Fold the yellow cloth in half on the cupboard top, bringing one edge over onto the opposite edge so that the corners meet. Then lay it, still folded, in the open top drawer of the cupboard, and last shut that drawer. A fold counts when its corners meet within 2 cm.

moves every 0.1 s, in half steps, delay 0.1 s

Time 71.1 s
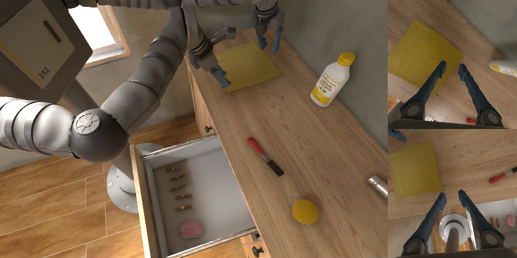C558 R512630383544589514528501404033e448574298 L559632420529594518564495423034e470590450

R529542575504488483500 L556528494512570498500
R528560569502490488500 L558546494510552499500
R524580557 L554570494506532499500
R519596546 L546590495502516498497
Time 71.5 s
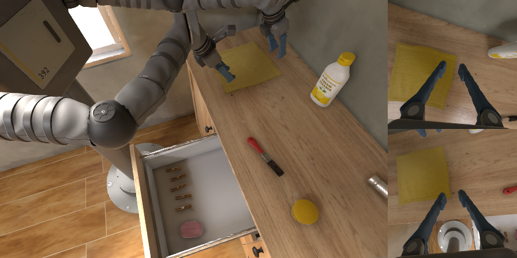C558 R517638395549586518534500406033e448580308 L568639419534593513536500407034e471589446

R512596531 L536592497
R509584521 L526582498
R506560511 L516558498
L508534499
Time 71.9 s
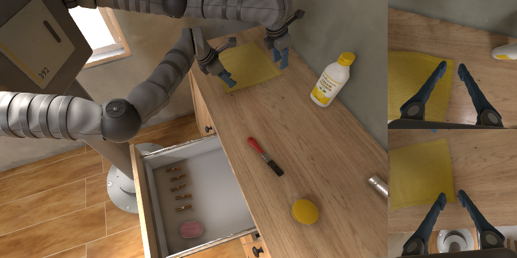C558 R518652399549585518534500406033e446588315 L572652419534593512534500406031e471591439

R500516502500500498500
hold
hold
hold
